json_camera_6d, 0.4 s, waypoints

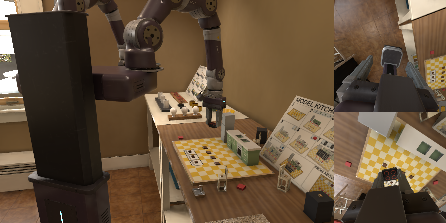R 208 51 1075, 1 96 29, 73 18 -66, 39. L -213 -127 1301, 2 96 28, 94 8 -33, 94. Base. Camera 493, -2 -96 -28
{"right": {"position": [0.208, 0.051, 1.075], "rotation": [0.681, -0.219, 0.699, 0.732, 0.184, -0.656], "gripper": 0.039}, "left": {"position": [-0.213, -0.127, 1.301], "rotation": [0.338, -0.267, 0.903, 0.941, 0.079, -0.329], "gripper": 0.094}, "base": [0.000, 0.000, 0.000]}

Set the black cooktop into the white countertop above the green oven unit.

{"right": {"position": [0.292, 0.068, 1.016], "rotation": [0.931, -0.124, 0.343, 0.364, 0.256, -0.895], "gripper": 0.028}, "left": {"position": [-0.213, -0.127, 1.301], "rotation": [0.337, -0.269, 0.902, 0.941, 0.078, -0.329], "gripper": 0.094}, "base": [0.000, 0.000, 0.000]}
